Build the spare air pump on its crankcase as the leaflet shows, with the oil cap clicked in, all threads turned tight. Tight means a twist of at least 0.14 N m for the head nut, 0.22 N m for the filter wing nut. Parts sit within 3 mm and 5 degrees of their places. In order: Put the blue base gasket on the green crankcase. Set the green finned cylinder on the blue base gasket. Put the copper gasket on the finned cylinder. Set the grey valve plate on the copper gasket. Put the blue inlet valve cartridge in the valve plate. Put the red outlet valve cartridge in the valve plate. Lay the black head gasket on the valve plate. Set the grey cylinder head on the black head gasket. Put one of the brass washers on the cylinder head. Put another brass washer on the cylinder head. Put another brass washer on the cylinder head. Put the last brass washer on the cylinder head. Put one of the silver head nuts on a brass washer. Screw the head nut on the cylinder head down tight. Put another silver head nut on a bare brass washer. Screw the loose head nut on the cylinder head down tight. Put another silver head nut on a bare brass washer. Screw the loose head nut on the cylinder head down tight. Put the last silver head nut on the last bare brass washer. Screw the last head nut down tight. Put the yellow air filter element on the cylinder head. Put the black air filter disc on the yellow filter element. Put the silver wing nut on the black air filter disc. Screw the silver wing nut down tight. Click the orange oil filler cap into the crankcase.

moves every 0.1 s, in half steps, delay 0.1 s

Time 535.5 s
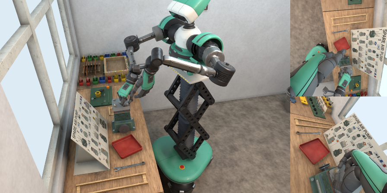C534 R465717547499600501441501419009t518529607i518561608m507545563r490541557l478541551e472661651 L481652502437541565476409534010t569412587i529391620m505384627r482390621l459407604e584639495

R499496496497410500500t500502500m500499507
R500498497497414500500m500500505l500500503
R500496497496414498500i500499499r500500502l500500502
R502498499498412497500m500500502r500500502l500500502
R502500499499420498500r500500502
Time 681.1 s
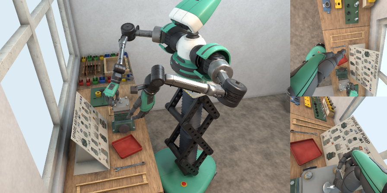C534 R445716547500600500447500415002t517533607i519555607m507545563r490543556l478542551e468638646 L480652462437541565476409534010t569412587i529391620m505384627r482390621l459407604e583639455

R498492497
R499486498i500495498
R499482498
R499480498
hold
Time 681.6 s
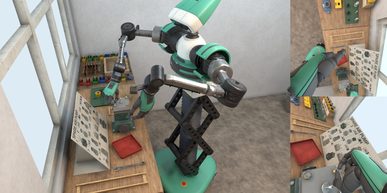C534 R445713546500600500446500416002t518534607i519556608m507545563r490543556l478542551e468637647 L480652462437541565476409534010t569412587i529391620m505384627r482390621l459407604e583639455

R500494500
hold
hold
R503500518500506500500
R506500533500512500500
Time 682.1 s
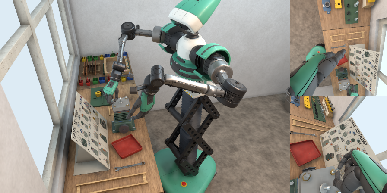C534 R445712547500600500446500416002t518534607i519556608m507545563r490543556l478542551e468637647 L480652462437541565476409534010t569412587i529391620m505384627r482390621l459407604e583639455

R507500541500514500500
R507500541500514500500
R504508531500510500500
R504518517500506500500
R502522506
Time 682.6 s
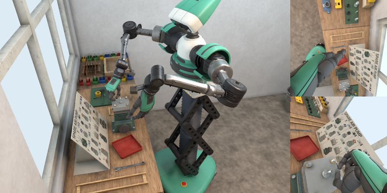C534 R446713556500600499437500422002t518534607i519556608m507545563r490543556l478542551e470638655 L480652462437541565476409534010t569412587i529391620m505384627r482390621l459407604e583639455

R501520502
R500516500t502510493i501496498
R500512500
hold
hold
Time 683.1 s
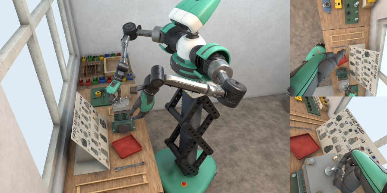C534 R447717556500600500437500423001t518535606i519557608m507545563r490543556l478542551e470640655 L480652462437541565476409534010t569412587i529391620m505384627r482390621l459407604e583639455

hold
Rt501507496i500495498
Rt500502499i500498499
Rt500499500i500501500
Rt500498500
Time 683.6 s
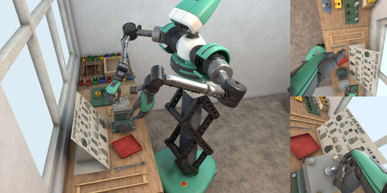C534 R447717556500600500437500423002t518535606i518558608m507545563r490543556l478542551e470640655 L480652462437541565476409534010t569412587i529391620m505384627r482390621l459407604e583639455

Rt500498500i500502500
Rt500497500i500503500
Rt500494500i499507500m500500502r500499501l500499501
Rm500499505r500500503l501498504
Rt499497501m500498507r500499504l500499503
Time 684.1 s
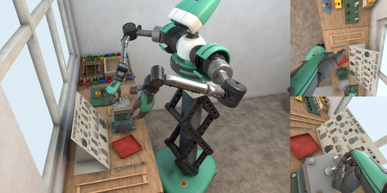C534 R447718556500600500437500423011t518528606i518564608m507545565r490543557l478541552e470640655 L480652462437541565476409534010t569412587i529391620m505384627r482390621l459407604e583639455

Rm500499507r500497505l501498506
Ri500501500m500500506r500498506l500499503
Rr500500504l500500503
Rr500500503l500500502
R500496500m500500501r500500502l501499502
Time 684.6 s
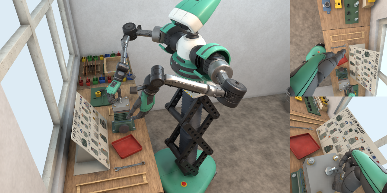C534 R447718556500600500437500423012t517527607i518566608m507544573r490541564l478540558e470640655 L480652462437541565476409534010t569412587i529391620m505384627r482390621l459407604e583639455

R500492500l501499502
R500488500e500486500
R501484502
hold
R500494500
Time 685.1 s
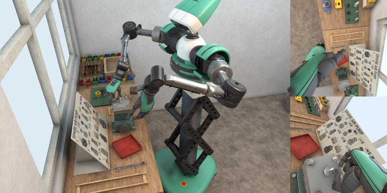C534 R447715557500600499437500423012t517527607i518566608m507544574r490541566l479539559e471638656 L480652462437541565476409534010t569412587i529391620m505384627r482390621l459407604e583640455

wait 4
R502500499
hold
hold
hold
R504508499500504500500
R506514498500510500500
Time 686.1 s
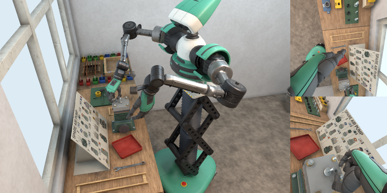C534 R447716556500600500436500423012t517527607i518566608m507544574r490541566l479539559e470639655 L480652462437541565476409534010t569412587i529391620m505384627r482390621l459407604e583640455

R504516499
R502512499
R500508500
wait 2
Rt500505500i500495500
hold
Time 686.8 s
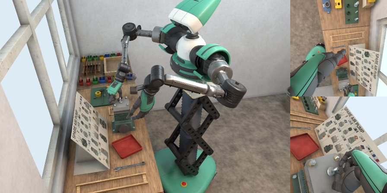C534 R448718556500600500433500425012t517528607i518566608m507544574r490541566l479539559e470640654 L480652462437541565476409534010t569412587i529391620m505384627r482390621l459407604e583640455

hold
Ri500501500
Rt501501500
Rt501502500
Rt500502500
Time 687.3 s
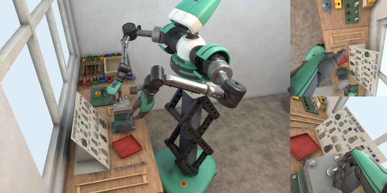C534 R448718556500600500433500425006t518533606i518564607m507544574r490541566l479539559e470640654 L480652462437541565476409534010t569412587i529391620m505384627r482390621l459407604e583640455

Rt500503500
hold
hold
hold
Rt500501500
hold
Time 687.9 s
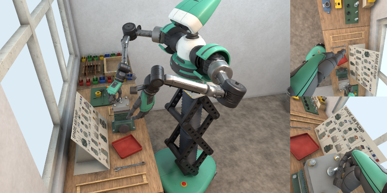C534 R448718556500600500433500425003t518536606i518565607m507544574r490541566l479539559e470640654 L480652462437541565476409534010t569412587i529391620m505384627r482390621l459407604e583640455

Rt500499500
Rt500498499i500498499
Rt500500498i500496499m500500497r500500497l500500498
Rl501500497
Rt500502499i500497499m500500497r500500497
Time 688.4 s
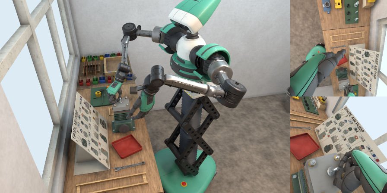C534 R448719556500600500433500425002t518536605i518562607m507544571r490541564l479539558e470640654 L480652462437541565476409534010t569412587i529391620m505384627r482390621l459407604e583640455

R500496500t500501500i500499500m500500497r500500497l501501497
R500492500m500500497
R500486500r500501498
R501480502l500501499
R498480494500496500500
